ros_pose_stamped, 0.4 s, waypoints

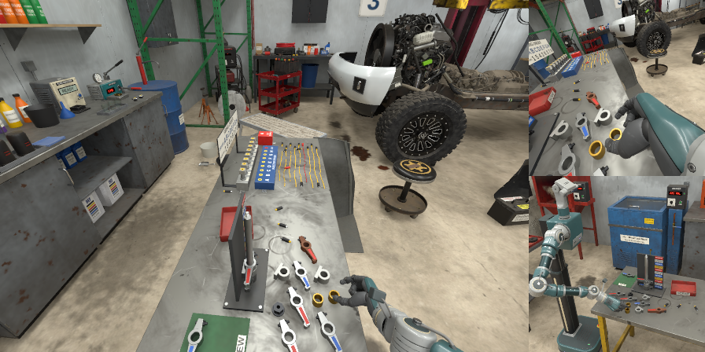R 523 -223 869, 43 63 -64, 83 -56 1, 26, tips 15 19 125, 15 75 126, 7 43 74, -10 40 66, -21 39 59. Base. Camera 141 -6 1509, 84 0 -54, 0 -100 0
pose: {position: {x: 0.5229, y: -0.2228, z: 0.8693}, orientation: {x: -0.800, y: -0.427, z: -0.375, w: 0.194}}
gripper: {position: 0.0256}
thumb: {thumb_x: 0.0146, thumb_y: 0.0189, thumb_z: 0.1247}
index: {index_x: 0.0150, index_y: 0.0755, index_z: 0.1258}
middle: {middle_x: 0.0066, middle_y: 0.0434, middle_z: 0.0738}
ring: {ring_x: -0.0100, ring_y: 0.0403, ring_z: 0.0659}
little: {little_x: -0.0209, little_y: 0.0391, little_z: 0.0594}
base: {forward: 0.0000, left: 0.0000, turn_left: 0.000}

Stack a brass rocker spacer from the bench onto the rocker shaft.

pose: {position: {x: 0.5183, y: -0.2392, z: 0.8467}, orientation: {x: -0.788, y: -0.449, z: -0.369, w: 0.205}}
gripper: {position: 0.0259}
thumb: {thumb_x: 0.0147, thumb_y: 0.0181, thumb_z: 0.1247}
middle: {middle_x: 0.0066, middle_y: 0.0434, middle_z: 0.0739}
ring: {ring_x: -0.0101, ring_y: 0.0404, ring_z: 0.0660}
little: {little_x: -0.0214, little_y: 0.0394, little_z: 0.0593}
base: {forward: 0.0001, left: 0.0000, turn_left: 0.000}
